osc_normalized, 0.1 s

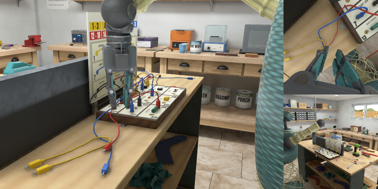R 519 153 1002, 2 -2 -100, -64 -77 1, 24. Base. Camera 52 684 1219, 57 -77 -27, -80 -60 2

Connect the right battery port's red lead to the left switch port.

[-0.003, 0.058, -0.083, 0.004, 0.000, -0.172, 0.57, 0.000, 0.000, 0.000]
